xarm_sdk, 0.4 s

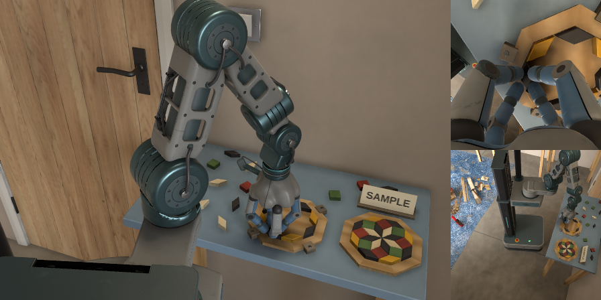R 369 -202 836, 0 0 -100, 12 -99 0, 17, tips 0 -18 157, 17 0 157, 0 18 158, -18 0 158. Base. Camera -432 -164 1626, 81 7 -58, 8 -100 -1
arm.set_servo_cartesian([369.3, -201.9, 836.5, 180.0, 0.0, 7.0])
arm.set_gripper_position(88)
arm.move_thumb(0.0, -17.8, 157.4)
arm.move_index(17.3, 0.0, 157.4)
arm.move_middle(0.0, 17.9, 157.5)
arm.move_ring(-17.6, 0.0, 157.6)
base.move(0.0, 0.0, 0.0)

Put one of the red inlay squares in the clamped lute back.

arm.set_servo_cartesian([377.8, -176.6, 864.0, 180.1, 0.0, 6.5])
arm.set_gripper_position(183)
arm.move_thumb(0.0, -26.8, 157.5)
arm.move_index(27.4, 0.0, 157.4)
arm.move_middle(0.0, 26.8, 157.6)
arm.move_ring(-26.6, 0.0, 157.7)
base.move(0.1, 0.0, 0.0)
